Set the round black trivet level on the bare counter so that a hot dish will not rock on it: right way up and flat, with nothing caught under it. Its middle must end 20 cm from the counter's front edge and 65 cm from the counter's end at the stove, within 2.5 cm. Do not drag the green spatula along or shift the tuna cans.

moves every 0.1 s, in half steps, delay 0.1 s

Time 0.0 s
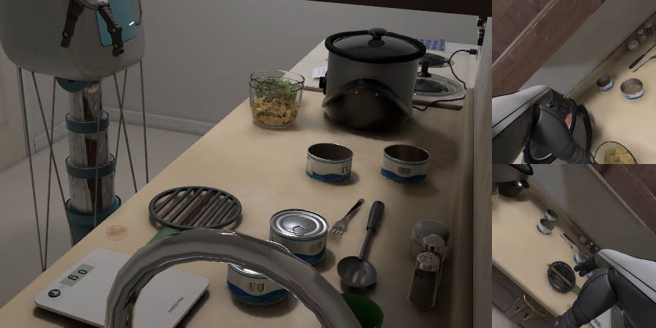C524 R427569540500600500595500467096t515488623i521606624m504606625e356473569 L521548629500600500405500532096t515512623i521394624m504394625e483534700

hold
R500502500
R500508500e506504501 L500498500e500502498
R500516500e509510505 Le501504496
R500522500e509518505 Le501508496
R502526500e507524503 L500498500e503508493
R500530500e507528503 Le503510493
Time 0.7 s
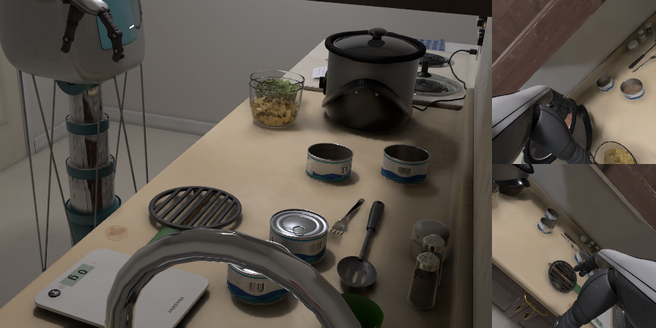C524 R427573540500600500594500467096t515488623i521606624m504606625e358476570 L521548629500600500405500533096t515512623i521394624m504394625e484536699

R500536500e507532503 Le503512491
R500540500e507536503 Le503512491
R500542500e505538503 Le503512491
R500540500e505538503 Le502514489
R500538500e505538503 Le500514490
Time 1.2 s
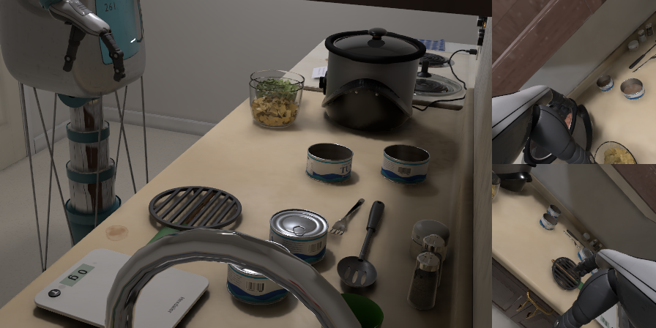C524 R427583540500600500594500467096t515488623i521606624m504606625e360486571 L521548629500600500405500533096t515512623i521394624m504394625e484539697

R500536500e505536503 Le501512492
R500534500e505532503 L500500500e501510494
R500530500e505528503 Le501510494
R500524500e505522503 L500502500e501508494
R500516500e502514502 Le499506496
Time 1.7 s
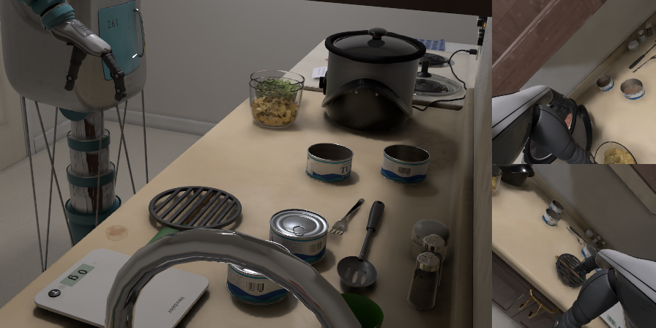C524 R427592540500600500594500467096t515488623i521606624m504606625e361494572 L521548629500600500405500532096t515512623i521394624m504394625e485542695

R500510500e502508502
Re502502502
hold
R500500500
hold
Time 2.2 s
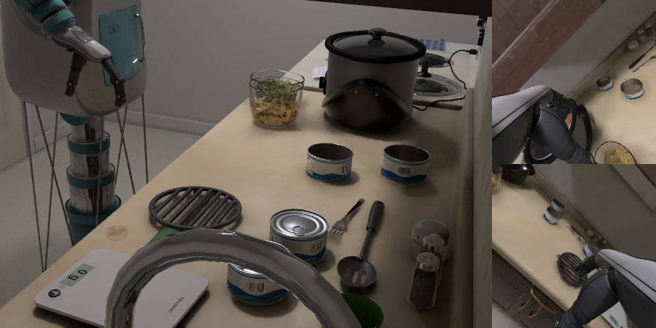C524 R427594540500600500595500467096t515488623i521606624m504606625e361495572 L521548629500600500405500533096t515512623i521394624m504394625e485543695

hold
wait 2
Re489506496
hold
Re487506494
hold
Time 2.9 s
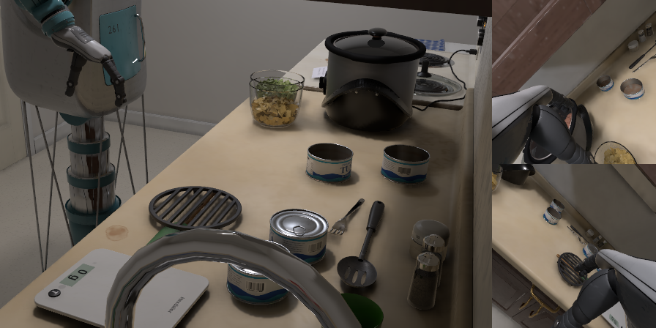C524 R427594540500600500595500467096t515488623i521606624m504606625e359496571 L521548629500600500405500533096t515512623i521394624m504394625e485543695

R500500500e489508496
Re487508496
hold
Re487508494
Re483514493
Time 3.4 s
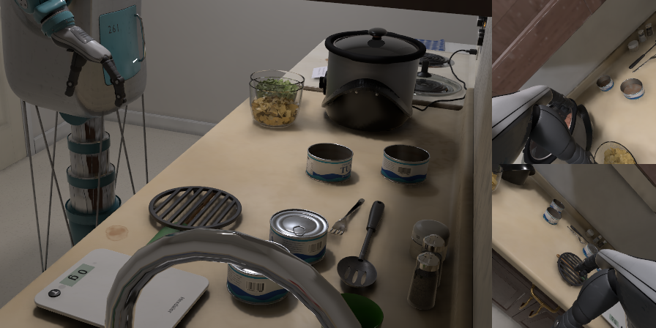C524 R427594540500600500595500467096t515488623i521606624m504606625e356498570 L521548629500600500405500533096t515512623i521394624m504394625e485543695

R500500498500498500500t500502501i500498501m500498500e478520489
R500502486501480506500t500507501i500493501m500492500e454556465
R501502469502458512500t500511501i500489501m500488500e442594440
R502506461502448514500t500512500i500487500m500488500
R502508463502446514500t500512500i500489500m500488500
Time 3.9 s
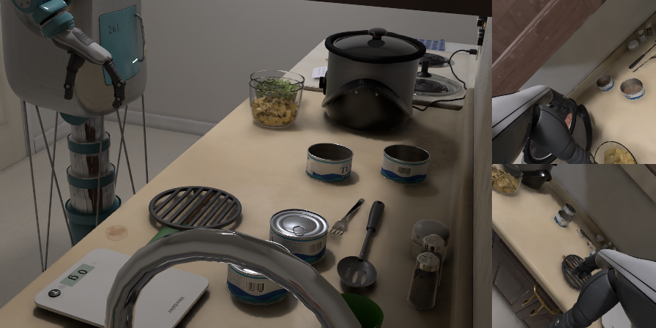C524 R427595534494600500599506492080t515499624i521593626m504595625e346515559 L521548629500600500405500533096t515512623i521394624m504394625e485543695

R503508467500446514500t500512500i500489500m500488500
R501510467498446512500t500514500i500488500m500488500
R499514466496446513500t500513500i500489500m500488500
R501514465496446513500t500511500i500488500m500488500
R503514469494446513500t500509500i500495500m500490500
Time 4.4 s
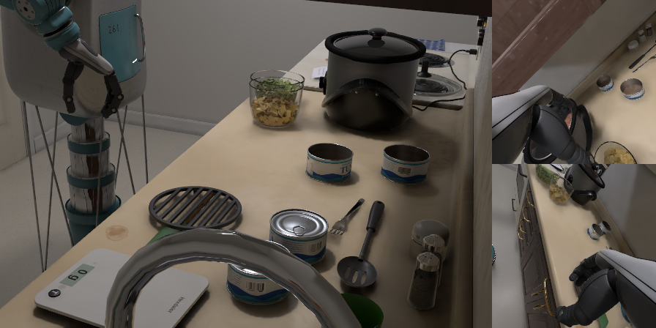C524 R427597525484598492589518541042t515518624i521575626m504575625e353533547 L521548629500600500405500533096t515512623i521394624m504394625e485543695

R503516471494446511500t500502500i500494500m500495500e537580468
R501518471491446509500t500502500m500497500e540608469
R499520470491446508500i500498500e545642479
R499522470491448508500t500508499i500495499m500496499e557632489
R504522473491448508500t500503500i500499500m500499500
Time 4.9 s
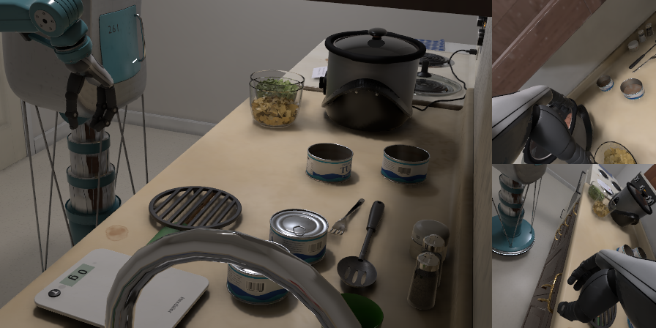C524 R427602516484596478558528577029t515524624i521569625m504568625e364562541 L521548629500600500405500533096t515512623i521394624m504394625e485543695

R508518476491446506500t500505499i500496499m500498499
R508518476489446506500t500498500i500502500m500501500
R508520476488446504500
R508522476490446502500
R506522477490446502500
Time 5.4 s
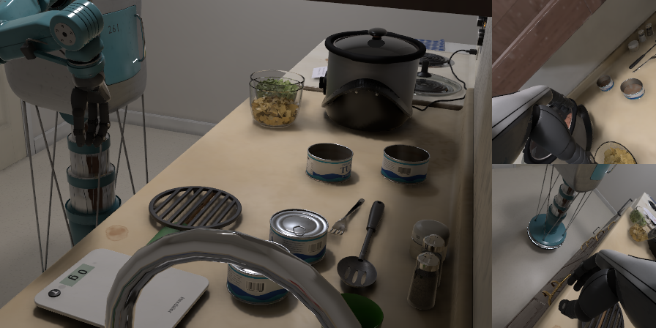C524 R429608509495593464513536592028t515525624i521569625m504568625e376570541 L521548629500600500405500533096t515512623i521394624m504394625e485543695

R509522478490446502500
R511522478492446499500
R511524480493446497500
R511524480493446497500
R513524480493446497500
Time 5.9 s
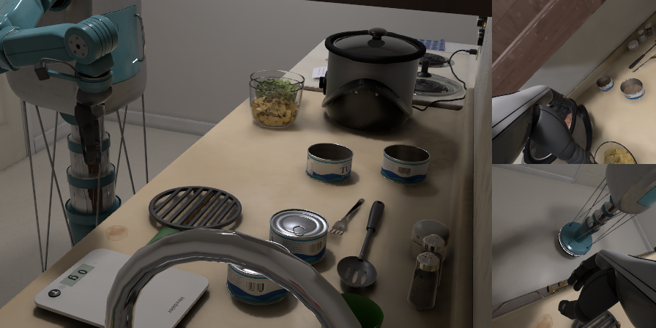C524 R433614503515591460468542585029t515525624i521569625m504568625e381572541 L521548629500600500405500533096t515512623i521394624m504394625e485543695

R515524481493446497500
R516524483493446497500
R516524483495446497500
R518522483495446497500
R520522483497446496500
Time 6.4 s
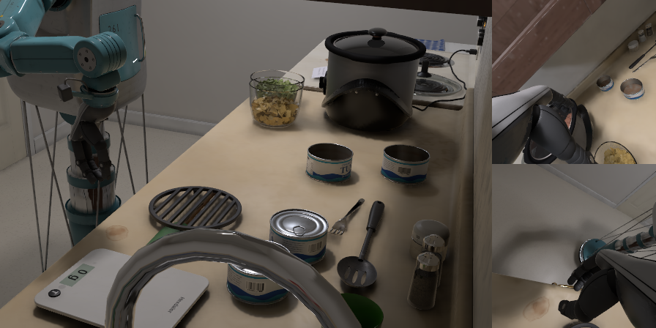C524 R438620499536588470433547557029t515525624i521569625m504568625e383573541 L521548629500600500405500533096t515512623i521394624m504394625e485543695

R520522485497446496500
R520522487497446496500
R520522487497446496500
R522520488499446496500
R525520490499446496500
